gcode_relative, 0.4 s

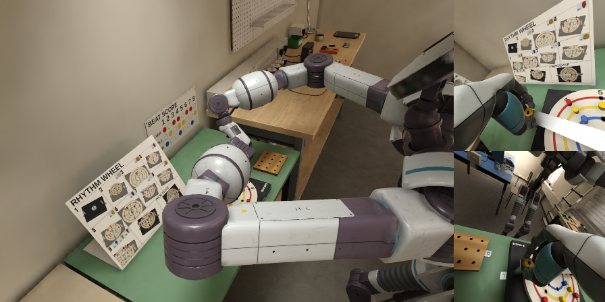R 681 -154 137, 0 -1 -100, -92 40 -1, 16, tips 20 40 152, 34 78 154, 8 76 153. L 678 142 136, 0 1 -100, -73 -68 -1, 17, tips 21 -41 152, 33 -76 154, 9 -79 154. Base. Camera 246 748 923, 39 -70 -60, -89 -46 -4

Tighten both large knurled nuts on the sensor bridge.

T1 G91 G1 X-2.2 Y-1.5 Z-0.8 A-0.3 B-0.3 C-41.7 S0.1
T1 M100 (thumb) 1.2 5.8 -3.0
T1 M100 (index) 0.0 -2.3 -1.1
T1 M100 (middle) 0.2 -3.1 -1.8
T2 G91 G1 X-0.6 Y0.7 Z-0.3 A0.3 B0.3 C-41.5 S1.3
T2 M100 (thumb) 0.1 -1.2 -0.8
T2 M100 (index) -0.3 0.1 -0.5
T2 M100 (middle) -0.6 1.8 -0.2
